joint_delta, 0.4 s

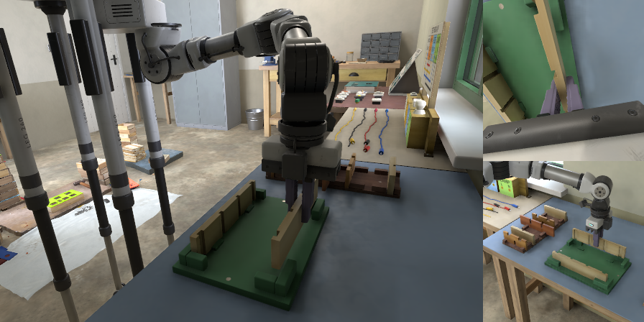R joints 17 102 105 79 75 78 -160, 582 -492 68, -1 0 -100, 92 -39 -1, 11. Torso joints 587. Base. Camera 520 -923 320, -6 94 -35, 100 5 -4

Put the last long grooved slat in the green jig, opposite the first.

R499498502503503496499489 B500500500
